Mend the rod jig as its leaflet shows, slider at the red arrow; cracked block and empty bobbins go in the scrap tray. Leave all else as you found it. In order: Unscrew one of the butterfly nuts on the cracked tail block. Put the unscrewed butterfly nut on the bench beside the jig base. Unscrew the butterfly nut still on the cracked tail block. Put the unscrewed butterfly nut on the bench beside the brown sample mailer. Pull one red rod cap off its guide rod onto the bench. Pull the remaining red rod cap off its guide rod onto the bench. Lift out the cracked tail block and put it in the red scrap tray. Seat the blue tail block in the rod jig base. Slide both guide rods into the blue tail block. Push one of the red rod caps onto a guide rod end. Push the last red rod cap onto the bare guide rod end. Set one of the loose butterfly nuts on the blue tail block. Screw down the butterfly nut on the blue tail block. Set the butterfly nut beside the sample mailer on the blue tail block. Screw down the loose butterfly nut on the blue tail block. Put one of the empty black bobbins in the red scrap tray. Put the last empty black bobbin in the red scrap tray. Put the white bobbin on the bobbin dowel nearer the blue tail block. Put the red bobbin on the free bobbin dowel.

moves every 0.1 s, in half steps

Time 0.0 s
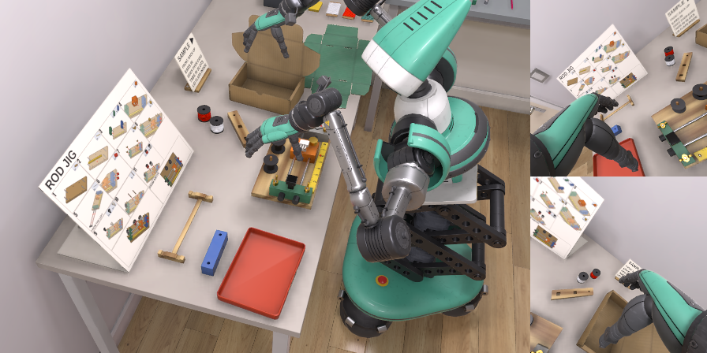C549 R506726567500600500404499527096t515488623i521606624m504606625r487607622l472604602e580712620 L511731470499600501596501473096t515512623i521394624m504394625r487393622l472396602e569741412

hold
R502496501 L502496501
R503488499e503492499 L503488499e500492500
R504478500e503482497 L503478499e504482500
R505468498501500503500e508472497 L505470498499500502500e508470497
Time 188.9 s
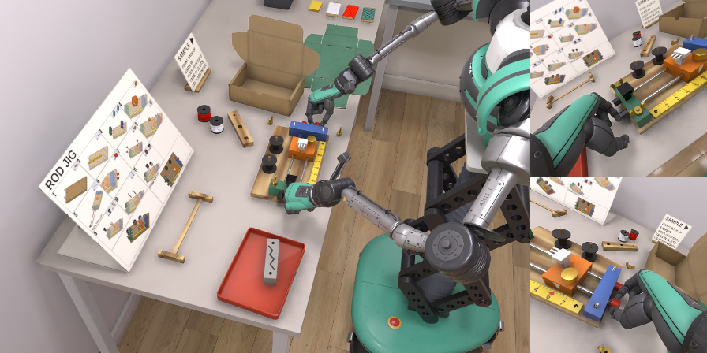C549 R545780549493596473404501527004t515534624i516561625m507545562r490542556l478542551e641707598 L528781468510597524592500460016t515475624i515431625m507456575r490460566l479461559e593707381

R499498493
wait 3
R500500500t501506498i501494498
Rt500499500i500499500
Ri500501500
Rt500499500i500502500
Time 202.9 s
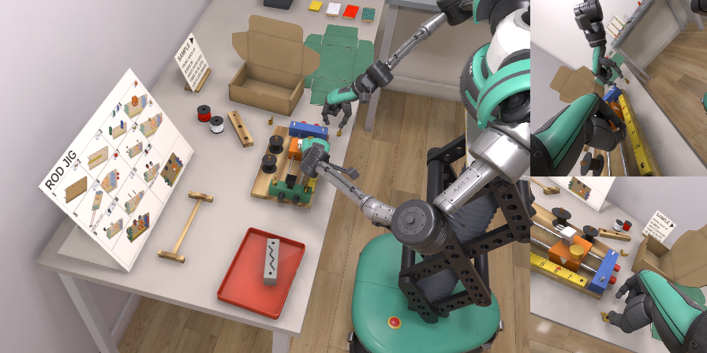C549 R559780549497600492407500536015t515526624i515568626m507543574r490541566l479539559e646707599 L540776501490597523471520406000t514463623i519452625m507456568r490459560l479460555e581714401

R528502491518508493500 L497504492465496485500
R518500493513506495500 L497502492468496484500
R511500496 L499502493474496489500
R503500497503500499500 L500500496484498493500
L499500497493500497500
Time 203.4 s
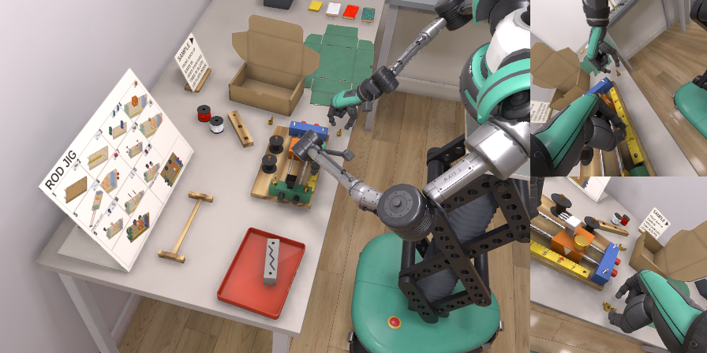C549 R563780548500600500408500539015t515526624i515568626m507543574r490541566l479539559e645710597 L539777498500600500475500403000t514463623i519452625m507456568r490459560l479460555e575711407

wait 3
Lt500497499
L502500501i500498500
hold
L502500501
hold
hold
Rt500499501i500502500m500500501
Rt500491502i500511502m499501512
Rt500478502i502523502m498513534
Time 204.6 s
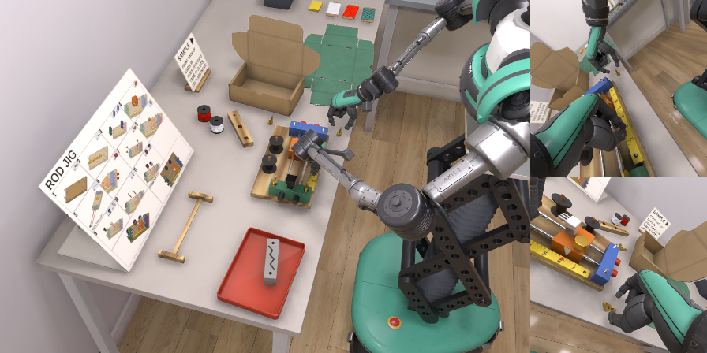C549 R563780548500600500408500539019t515523625i515571626m506543577r490541566l479539559e645710597 L539777498500600500475500403000t514463623i519452625m507456568r490459560l479460555e574711407

Rt500469499i506530499m497537546
Rt501471497i508523497m500554536
Ri507515497m502543518
Rm502527502
Ri501503499m501513499 Lt500496499
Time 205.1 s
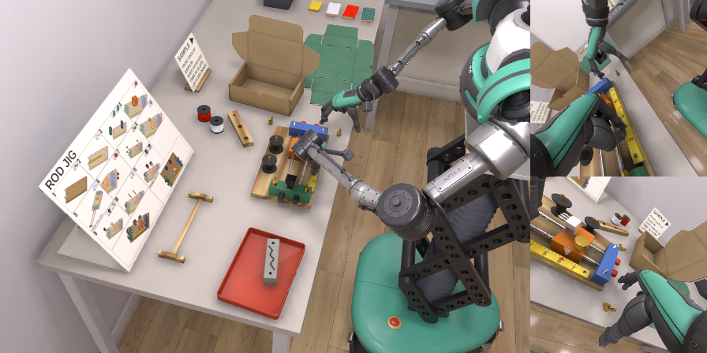C549 R563780548500600500408500539096t515488623i524605624m506599626r490541566l479539559e645710597 L539777499500600500475500403000t514463623i519452625m507456568r490459560l479460555e574711407

hold
Rt499505501i500493501m500493500
Rt499511501i500487501m500488500
Rt500515501i500486501m500488500
Rt500513500i500488500m500488500
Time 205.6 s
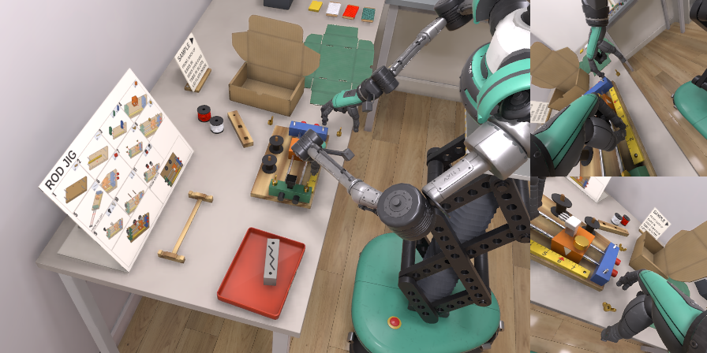C549 R563780548500600500408500539080t515498624i524593626m506594625r490541566l479539559e645710597 L539777499500600500475500403000t514463623i519452625m507456568r490459560l479460555e574711407

Rt500512500i500489500m500488500
Rt500513500i500489500m500488500 Li500498500
Rt500513500i500489500m500488500
Rt500511500i500488500m500488500
Rt500510500i500493500m500490500
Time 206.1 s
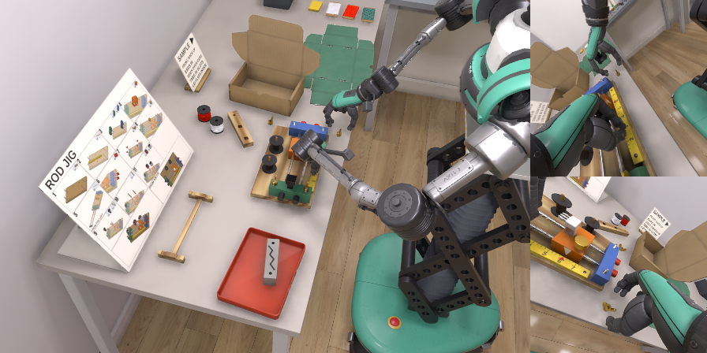C549 R563780548500600500408500539042t515518624i524575626m506575625r490541566l479539559e645710597 L539777498500600500475500403000t514463623i519452625m507456568r490459560l479460555e574711407

Rt500504500i500494500m500495500
Rt500503500m500497500
Rt500500499i500498500
Rt500504499i500497499m500497499r500500498l500500499
Rt501500500i500499500m501500500r501500500l500500501 Lt500497499
Rt500503500i500498500m500499500r500500499l500500499
Rm500499500r500500497l500500498
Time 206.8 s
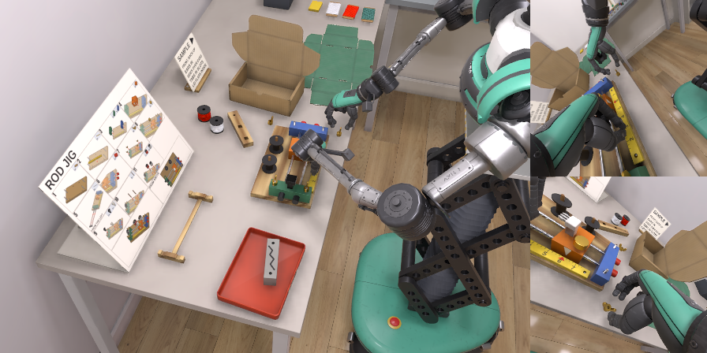C549 R563780548500600500408500539028t515525624i524568625m506568625r490540565l478539559e645710597 L539777498500600500475500403000t514463623i519452625m507456568r490459560l479460555e574711407

Rt499500500i500500499m500501500r500500501l501500500
Ri500501500r500500501
Ri500502500r500500502l500500502
R500500500l500500501
hold
R500502500
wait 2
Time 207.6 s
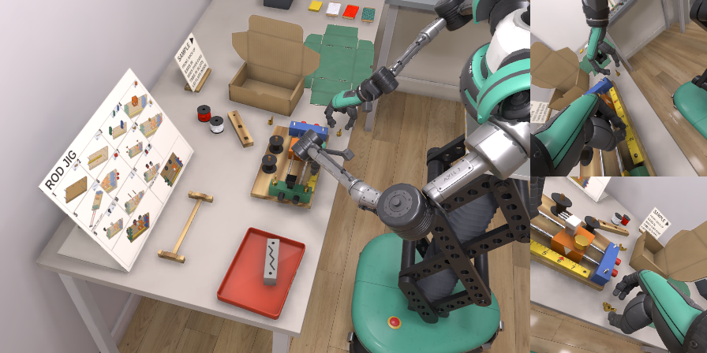C549 R563780548500600500408500539030t515524624i524569625m506569625r490540566l479539560e645710596 L539777499500600500475500403000t514463623i519452625m507456568r490459560l479460555e574711407

hold
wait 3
R500518500 L499510502
R501534498 L499522502e498502510
R503534499 L501524503t500496499
R500524500 L499518502
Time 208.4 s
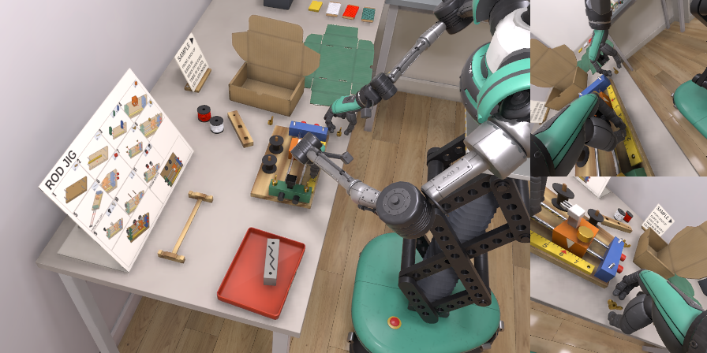C549 R563786548500600500408500539030t515524624i524569625m506569625r490540566l479539560e645712595 L539781499500600500475500403000t515463623i519452625m507456568r490459560l479460555e574711409

R500514500 L500512500500498500500
hold
hold
hold
hold
hold
